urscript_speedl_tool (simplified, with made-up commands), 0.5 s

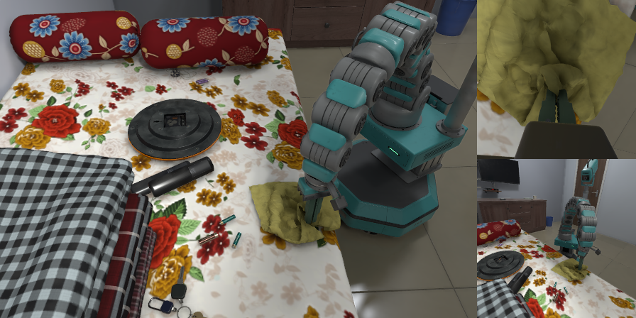R 172 744 548, 0 100 1, 97 0 25, 3. Camera 771, -1 70 71, 100 1 0

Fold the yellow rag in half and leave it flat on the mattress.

speedl(in_tool([-0.005, -0.003, -0.011, 0.00, 0.00, 0.00]), a=5)
rq_move(251)
